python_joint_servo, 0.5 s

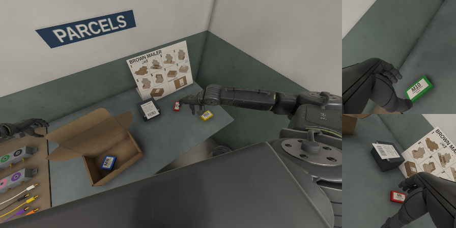R joints 49 68 -76 120 50 -42 24, 441 -202 124, 0 0 -100, 79 61 0, 80, tips 13 -7 104, 17 86 105, 3 86 105, -11 87 102, -23 83 88. L joints 54 77 -76 72 102 -32 -20, 512 538 128, 0 0 -100, -100 10 0, 44, tips 13 -11 105, 18 -68 105, 3 -68 105, -10 -68 102, -23 -71 92. Torso joints 857. Base. Head -16 58. Camera 118 -18 662, 50 -14 -85, -27 -96 0
right.servo_j([0.855, 1.178, -1.324, 2.099, 0.877, -0.734, 0.416])
right.gripper.move(0.080)
right.move_thumb(0.013, -0.007, 0.104)
right.move_index(0.017, 0.086, 0.105)
right.move_middle(0.003, 0.086, 0.105)
right.move_ring(-0.011, 0.087, 0.102)
right.move_little(-0.023, 0.083, 0.088)
left.servo_j([0.947, 1.351, -1.329, 1.265, 1.783, -0.554, -0.352])
left.gripper.move(0.044)
left.move_thumb(0.013, -0.011, 0.105)
left.move_index(0.018, -0.068, 0.105)
left.move_middle(0.003, -0.068, 0.105)
left.move_ring(-0.010, -0.068, 0.102)
left.move_little(-0.023, -0.071, 0.092)
torso.move(0.857)
base.move(0.000, 0.000, 0.000)
head.move(-0.273, 1.020)

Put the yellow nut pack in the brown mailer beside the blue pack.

right.servo_j([0.723, 1.479, -1.294, 2.065, 0.831, -0.529, 0.593])
right.move_index(0.018, 0.086, 0.106)
right.move_middle(0.003, 0.085, 0.105)
right.move_ring(-0.011, 0.086, 0.102)
right.move_little(-0.024, 0.085, 0.087)
left.servo_j([0.948, 1.349, -1.329, 1.262, 1.781, -0.555, -0.351])
left.move_index(0.018, -0.067, 0.105)
